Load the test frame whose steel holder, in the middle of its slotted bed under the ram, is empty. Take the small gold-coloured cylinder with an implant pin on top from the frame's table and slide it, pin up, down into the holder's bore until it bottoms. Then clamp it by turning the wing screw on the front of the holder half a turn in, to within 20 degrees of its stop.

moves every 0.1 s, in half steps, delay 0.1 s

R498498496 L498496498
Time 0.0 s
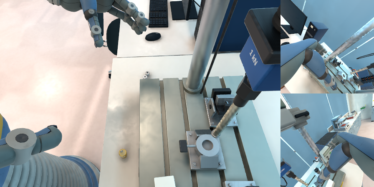C557 R476551251577558526535495406153t526483696i537667699m507668700r478668694e410439197 L481597377554544428428481434153t526517696i537333699m507332700r478331694e408462417

Li499500500m500503500
Li496500500m500531498r500517502
Li493500499m501569477r500566490
R496496498 Li492500499m503585440r502593454
Li494499499m503560433r504578417
Lm503525454r504535428
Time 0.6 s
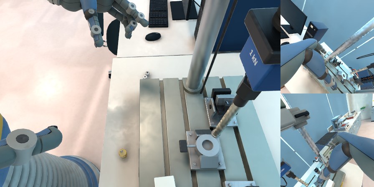C557 R476551251577558526535495406153t526483696i537667699m507668700r478668694e410439197 L481597377554544428428480434122t526517696i530333698m508405672r478401680e407462417

Li499500500m501506482
Lm500502490r500499489
Lt500499500i500501500m500500493r500500497
L495506489t500491502i499509503
L493522477t500486502i499514502
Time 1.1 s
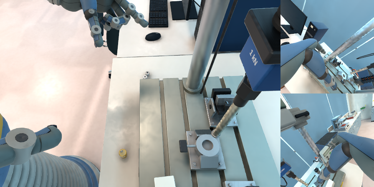C557 R476551251577558525535495406153t526483696i537667699m507668700r478668694e410439197 L481597377554544428428481434110t527518696i527333698m510430621r482435607e408462416

L489544457t500486502i500518502
L486564441t500492500i500512500
L482582428i500510500
L477598416i500510500e595632504
L470606409502498500500t500496498i500511500e597648502
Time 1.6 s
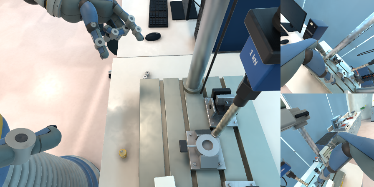C557 R476551251577558525535495406153t526483696i537667699m507668700r478668694e410439197 L480605370554544428428481434082t527500700i526355700m511430620r482436607e416472418

L466608407504498500500t500490500i500510500e589660500
L460604406508496501500t500488500i500511500
L454602408510496501500t500488500i500504500
L446600407512494501500t500489500i500504500
L440600408514494500500t500489500
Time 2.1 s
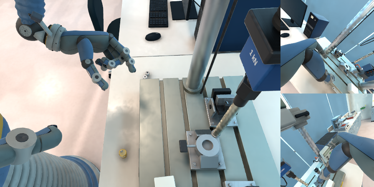C557 R476551251577558525535495406153t526483696i537667699m507668700r478668694e409439197 L474626353556546432429484431062t527489698i527371700m511430620r482436607e433501416

L432600409514494500500t500497500i500507499m500500499r500500499
L424600408514494500500t500499500i500501500r500499500
L420600408514494500500t500496500i500504500
L423602406514492500500t500485499i501512499m500500496r500499496
L435602404514492500500t500497500i500501500m500501500r500501500
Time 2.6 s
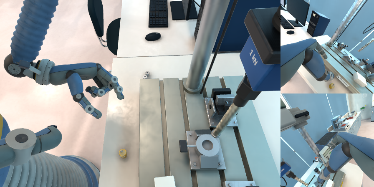C557 R476551251577558525535495406153t526483696i537667699m507668700r478668694e409439197 L463645337560553440433491426052t527480698i527375700m511430619r482435606e446536402

L460600406514494500500i500494500m500500502r500501501e500652411
L483592413512494501500m500500503
L506576429510496501500
L516558446508498501500
R498498498 L516534466
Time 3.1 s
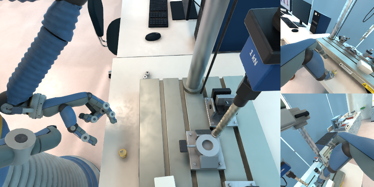C557 R476551251577558525535495406153t526483696i537667699m507668700r478668694e410438198 L456664321563558449438499422049t527477698i527373700m511430620r482436606e447566385

hold
hold
hold
hold
hold
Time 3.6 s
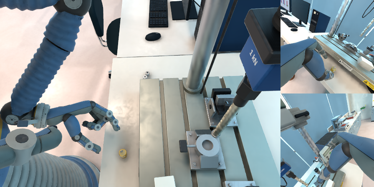C557 R476551251577558526535495406153t526483696i537667699m507668700r478668694e410439198 L458669317563559450438501422049t527477698i527373700m511430620r482436606e447569381

hold
L498496498
L498494496
hold
hold
hold
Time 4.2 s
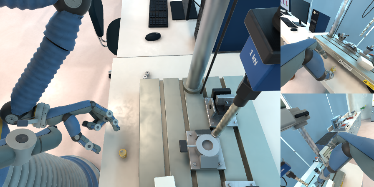C557 R476551251577558526535495406153t526483696i537667699m507668700r478668694e410439198 L458669316563560450438500422049t527477698i527373700m511430620r482436606e447569381

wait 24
L505504493t500485500i500508500
L513512489t500482500i500512500
L524520481i500512500
L530526477t500496500i501511500
L533530472t499498500i500505500
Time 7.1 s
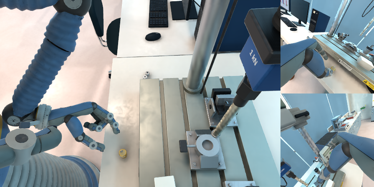C557 R476551251577558525535495406153t526483696i537667699m507668700r478668694e410439198 L460670315563559450438500422028t527461698i527383700m511430620r482436606e447569380

L537532470i500505500
L537532468t500498500i500502500m500500499
L535530470t501493499i501506499m500500496r500499497
L529526475500500502500t500498500i500502500m500499500r500499500
L524522479t500501500m500500502r500500501
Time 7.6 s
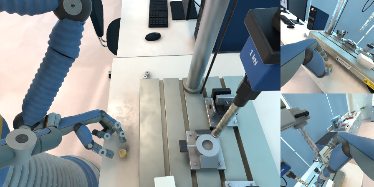C557 R476551251577558525535495406153t526483696i537667699m507668700r478668694e410439198 L467677310563559450438500422021t527458698i528391700m511430618r482435606e448572376

L518516482
L513512487m500500501
L509506491t500501500
hold
L500500498
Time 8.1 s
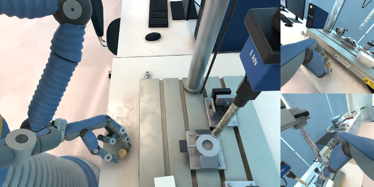C557 R476551251577558525535495406153t526483696i537667699m507668700r478668694e410438198 L471681307563559450438500422022t526459698i528391700m511430620r482435606e448573374

Lt500495500i500504500
Li500505500
Lt500495500i500505500
Lt500496500i501505500
Lt500496500i501505500
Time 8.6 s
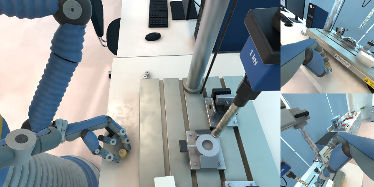C557 R476551251577558526535495406153t526483696i537667699m507668700r478668694e410438198 L471681306563560450438500422015t527454698i528396700m511430620r482435606e448573374

Lt500496500i501505500
Lt500499499i500502499
Lt500494498i500506498m500500497r500500497
Lt501489497i501510497m500501495r500500495
Lt501487497i502511497m500501495
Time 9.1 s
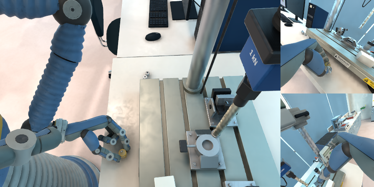C557 R476551251577558526535495406153t526483696i537667699m507668700r478668694e410439198 L471681306563560450438500422011t527452698i529400700m511430619r482435606e448573374

Li502511497m500500495r500500495
Lm500500495r500500495
Lm500500495
Lm500500495r500499496
Lm500500495r500499496
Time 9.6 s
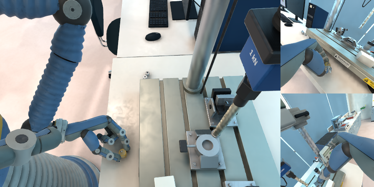C557 R476551251577558526535495406153t526483696i537667699m507668700r478668694e410439198 L471681306563560450438500422009t527451698i529400700m511430611r482435598e448573374

Lm500500495r500499496
Lm500500495r500499496
L498494500
L498480500m500498497r500498498
L498462500
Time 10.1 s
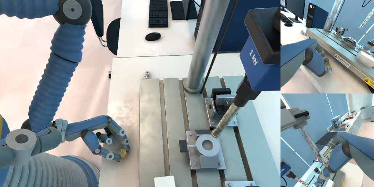C557 R476551251577558526535495406153t526483696i537667699m507668700r478668694e410439198 L471681306563560450438500422009t527451698i529400700m511430603r482433592e448573374

L498436498
L500416498500498500500
L500392496500496500500
L504376498500494500500
L513364495500492498500
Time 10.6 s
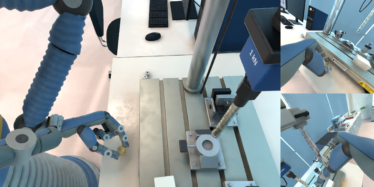C557 R476551251577558526535495406153t526483696i537667699m507668700r478668694e410439198 L471670307563560451438500421010t526451698i529400700m511428601r482432591e450565376

L528358495500492498500
L551364492500492498500
L574374492500490498500
L600396491500490498500e506404534
L618418489500490496500
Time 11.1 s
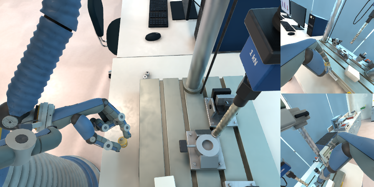C557 R476551251577558526535495406153t526483696i537667699m507668700r478668694e410439198 L477646306565561454443500418010t526451698i529400700m511428601r482432591e453547380

L632444490500492496500
L640466489500492496500
L644482488500492498500
L646492490500492498500
L646498490500490498500
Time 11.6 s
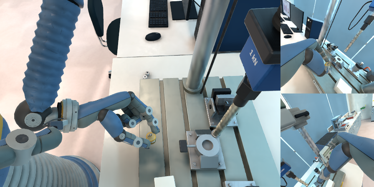C557 R476551251577558525535495406153t526483696i537667699m507668700r478668694e409439198 L502636304568560459448500415010t526451698i529400700m511428601r482432591e454535383

L646500490500490500500e506500479
L640500491500492500500
L630500492500494500500
L610506494
L592510494500498498500
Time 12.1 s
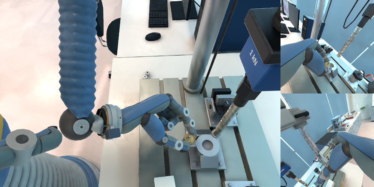C557 R476551250577558525535495406153t526483696i537667699m507668700r478668694e409439198 L530636303570560463453500412010t526451698i529400700m511428601r482432591e455533379

L564518497
L540522500
L518520500
hold
Lt502488497r499499499
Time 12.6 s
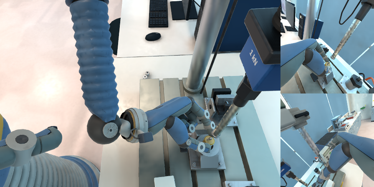C557 R476551250577558525535495406153t526483696i537667699m507668700r478668694e409439198 L543640302571560463454500411010t526451698i529400700m511428601r482432591e456536375

hold
hold
hold
L500500498
L502504496
L502508496
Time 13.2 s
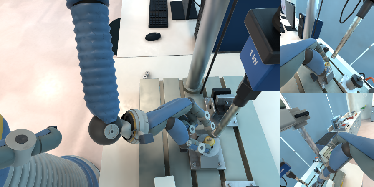C557 R476551250577558526535495406153t526483696i537667699m507668700r478668694e409439198 L543641302571560463454500411010t527450698i529400700m511428601r481431590e456537375

L500512498
L498512498
L496514500
L496512498
L496512500
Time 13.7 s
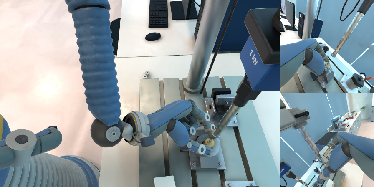C557 R476551250577558526535495406153t526483696i537667699m507668700r478668694e409439198 L544643301571560463454500411010t527450698i529400700m511428601r481431590e456539374

L498512498
L498512500
L498512500
hold
L498496500
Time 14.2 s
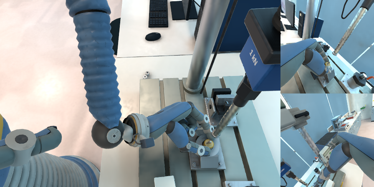C557 R476551250577558526535495406153t526483696i537667699m507668700r478668694e409439198 L544646301571560463454500411010t528450698i529400700m511428601r481431590e456540373

hold
hold
L498494498
hold
hold
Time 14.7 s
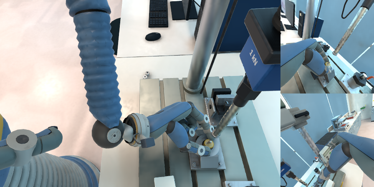C557 R477551250577558526535495406153t526483696i537667699m507668700r478668694e409439198 L544646301571560463454500411010t529450698i529400700m511428601r481431590e456540373

Lt500493498i501508498
Lt500498500i500502500
Lt500501500i500499500
Lt501502500i500498500
Li500498500
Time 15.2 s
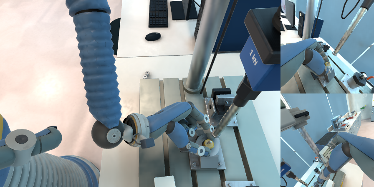C557 R476551250577558526535495406153t526483696i537667699m507668700r478668694e409439198 L544646301571560463454500411012t528452698i529398700m511428601r481431590e456540373

Lt500501500
Lt500501500i500499500
Lt499502500m500502508r500503507
L494492503t498502500i499499500m500501506r501505510
L485480508i499499500m500501512r501503512
L475470511498496500500i499499500m499500507r501501509
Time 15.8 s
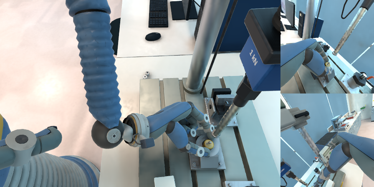C557 R476551250577558526535495406153t526483696i537667699m507668700r478668694e409439198 L544646301571560463454500411015t528455698i529396700m511430608r481435598e456540373

L471468513490490501500m499499506r500500506
L471472511480484504500m500500504
L471478509472476505500m500500504r500500502
L471480507466470506500m500500504
L466480506462466506500m500500503
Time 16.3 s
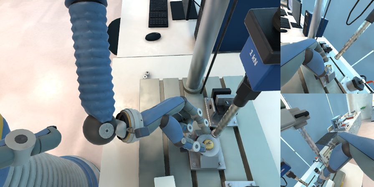C557 R476551250577558526535495406153t526483696i537667699m507668700r478668694e409439198 L539640304573558464462491408016t527455698i528395700m511430617r482436606e455538377

L464482504460464506500t499496500i500505500
L462484502460464504500
L460486500460466504500t500496500
L458492499460466504500i500504499
L457496497460464506500t500501500i500501500
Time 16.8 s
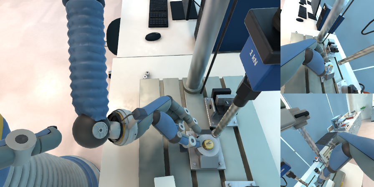C557 R476551250577558526535495406153t526483696i537667699m507668700r478668694e409439198 L533637305579552468484466407009t526451698i528400700m511430619r482435606e454541381

L457498495458464507500t500498499i500503499
L457500493458464507500t500493498i501508498m500500496r500499496e490540515
L457504491458464505500t501488497i502512497m500501495r500500495e488548515
L459506490460466504500m500501495r500500495
L459508488460466504500t500505502i499492502m500500504r500501504
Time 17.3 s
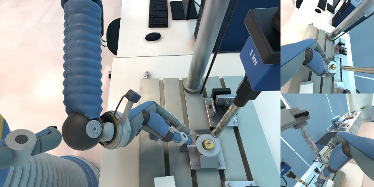C557 R476551250577558526535495406153t526483696i537667699m507668700r478668694e409439198 L525637304584547474508442419000t527442695i530411697m511431615r482435602e452547384

L459506488460466504500t499509503m500500504r500500505
L459506488460466506500
L460506488460466506500m499499501
L460508488460466506500
L460508488458466505500m500499501
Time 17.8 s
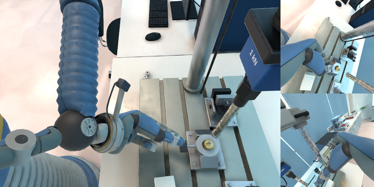C557 R476551250577558526535495406153t526483696i537667699m507668700r478668694e409439198 L518639302588545482527424441007t526449698i529401700m511430619r482435607e450554387

L460512488458466505500
L464514488460466504500
L469520489460464506500
L475524491460466506500
L483528492460466506500
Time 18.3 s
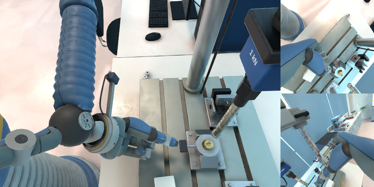C557 R476551250577558526535495406153t526483696i537667699m507668700r478668694e409439198 L512642301589545491541413471008t526450698i529401700m511430620r482435607e447562390

L495534492460468504500e472550521
L513538495466472504500e475548515
L532542499472478503500
L552536500482486502500
L564526499t500495500i500504500
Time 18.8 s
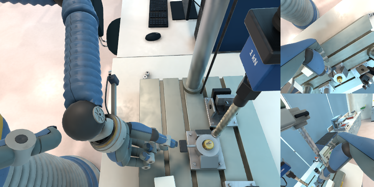C557 R476551251577558526535495406153t526483696i537667699m507668700r478668694e409439198 L513649300588547499547412500008t526450698i529401700m511430620r482435607e442570393

L562514499
L552504498i500505500
Lt500496499i500504499m500500499r500500499
Lt501495499i501504499m500500496r500500497
L504496500t501494499i501504499m500501495r500500495
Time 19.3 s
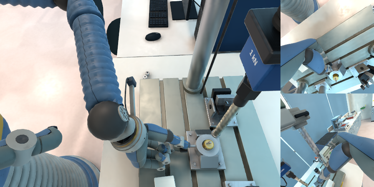C557 R476551250577558526535495406153t526483696i537667699m507668700r478668694e409439198 L523652300588547500547412503000t527445698i529407700m511430619r482435606e443571391

Lt500495499m500500495
Lt500495499i500504499m500500496r500499497
Lt500494498i500505498m500500497r500499497
Lt500493498i501506498m500500497
Lt500492498i501507498r500500498
Li501508498m500500498r500500498
